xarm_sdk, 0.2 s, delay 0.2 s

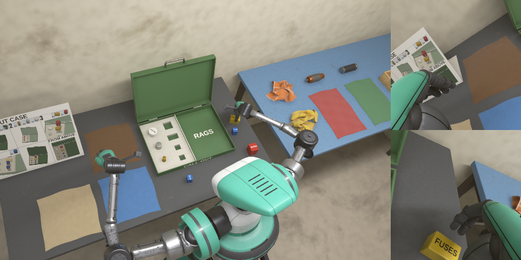R 549 -410 66, -1 0 -100, 77 -64 -1, 50, tips 15 14 124, 24 79 126, 6 79 125, -10 40 66, -21 39 60. L 481 363 284, 0 -1 -100, -100 0 0, 96, tips 15 12 123, 21 -106 124, 4 -106 125, -13 -107 122, -28 -104 102. Base. Camera -191 549 1637, 41 -37 -83, -53 -84 12
right.set_servo_cartesian([548.7, -409.8, 65.8, -179.4, 0.2, 50.2])
right.set_gripper_position(445)
right.move_thumb(14.8, 14.1, 124.3)
right.move_index(23.6, 79.3, 125.6)
right.move_middle(6.4, 79.3, 125.2)
right.move_ring(-9.6, 40.0, 65.6)
right.move_little(-21.4, 39.1, 59.6)
left.set_servo_cartesian([481.3, 363.1, 284.0, -180.0, -0.6, -90.0])
left.set_gripper_position(850)
left.move_thumb(15.1, 12.0, 123.1)
left.move_index(21.1, -105.7, 124.2)
left.move_middle(4.0, -106.2, 125.3)
left.move_ring(-12.5, -106.9, 121.5)
left.move_little(-28.1, -104.4, 102.2)
base.move(0.0, 0.0, 0.0)

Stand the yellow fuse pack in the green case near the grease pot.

right.set_servo_cartesian([549.3, -410.7, 41.4, -179.9, -0.2, 49.6])
right.set_gripper_position(416)
right.move_thumb(15.0, 16.3, 124.2)
right.move_index(23.6, 78.0, 125.6)
right.move_middle(6.4, 77.7, 124.7)
right.move_ring(-9.6, 40.1, 65.4)
right.move_little(-21.1, 39.2, 58.9)
left.set_servo_cartesian([481.2, 363.0, 284.1, -180.0, -0.6, -90.0])
base.move(-0.1, 0.2, 0.0)
